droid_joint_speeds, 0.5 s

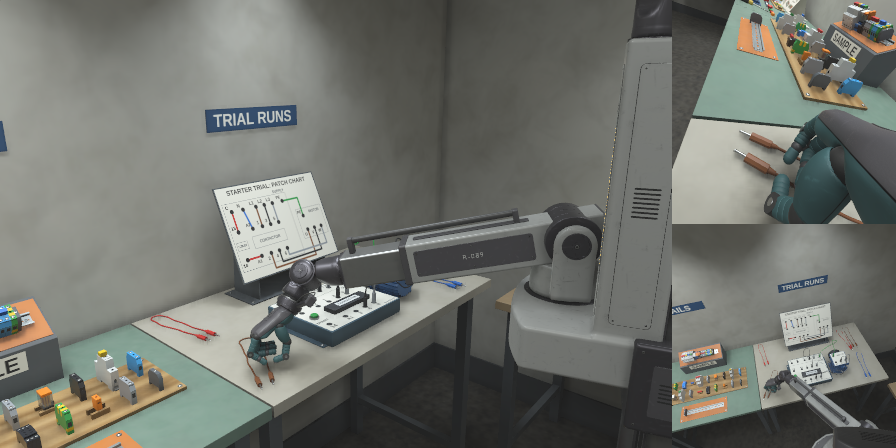R joints -12 77 127 38 -56 -42, 661 249 19, -19 21 -96, 73 68 0, 1, tips 18 33 104, 18 63 105, 6 36 87, -9 31 78, -19 32 71. Torso joints 704. Base. Camera 34 1213 667, 41 -88 -26, -91 -42 -1

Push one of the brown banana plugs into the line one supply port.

[-0.04, -0.07, -0.001, -0.01, 0.12, 0.05, 0.99, 0.000, 0.000, 0.000, 0.000, 0.000, 0.000, 0.000, 0.000, 0.000, 0.000, 0.000, 0.000, 0.000, 0.000, 0.000, 0.000, 0.000, 0.000, 0.000]
